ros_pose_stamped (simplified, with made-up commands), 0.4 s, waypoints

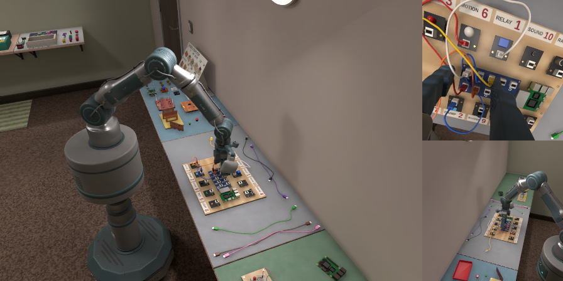R 363 -482 55, -1 0 -100, -38 -92 0, 70. Base. Camera -439 -1294 1063, 54 60 -58, 73 -68 -3
pose: {position: {x: 0.3627, y: -0.4818, z: 0.0546}, orientation: {x: 0.981, y: -0.194, z: -0.004, w: 0.000}}
gripper: {position: 0.0701}
base: {forward: 0.0000, left: 0.0000, turn_left: 0.000}

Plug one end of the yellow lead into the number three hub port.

pose: {position: {x: 0.3609, y: -0.4853, z: 0.0742}, orientation: {x: 0.981, y: -0.194, z: -0.005, w: 0.000}}
gripper: {position: 0.0298}
base: {forward: -0.0001, left: -0.0001, turn_left: 0.000}
